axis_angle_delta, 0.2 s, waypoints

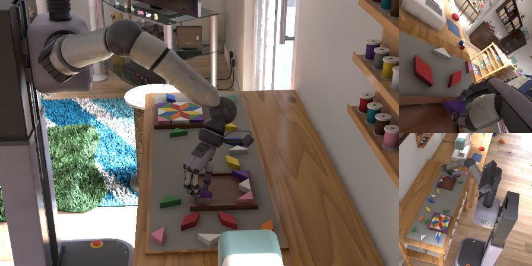R 433 -477 55, 0 0 -100, -71 -70 0, 20, tips 13 22 105, 20 54 105, 5 54 105, -8 35 51. Base. Camera 377 -1762 839, 4 90 -44, 100 -5 -1

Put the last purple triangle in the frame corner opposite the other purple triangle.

position: 0.0 0.0 -1.0; rotation: 0.16 0.09 0.98 0.4; gripper: 0.5; thumb: 0.0 0.6 -0.2; index: -0.1 -0.3 -0.1; middle: 0.0 -0.3 -0.1; ring: 0.0 0.0 0.0
base: 0.0 0.0 0.0
